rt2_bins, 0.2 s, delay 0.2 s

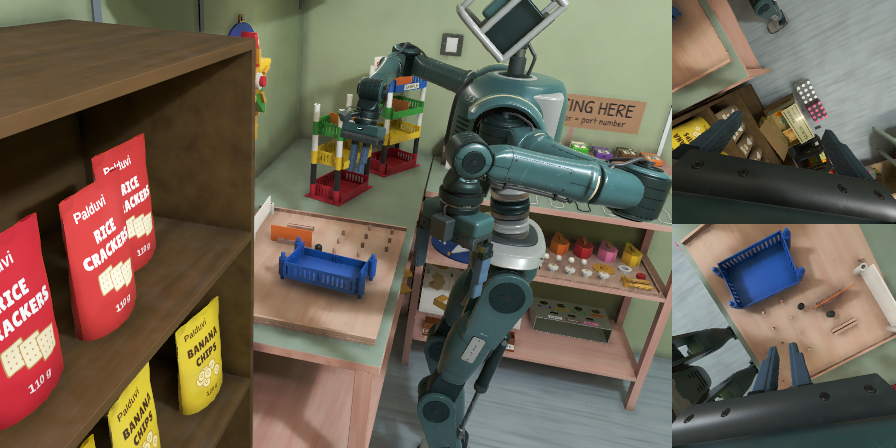R 388 -17 1071, 7 23 -97, 95 -30 -1, 15. L 121 559 1114, 1 0 -100, -79 61 -1, 110. Base. Camera 143 1417 1580, 18 -89 -42, -97 -23 7

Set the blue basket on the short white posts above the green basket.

0 117 158 108 130 128 135 219 128 128 128 128 128 128 0 128 128 128
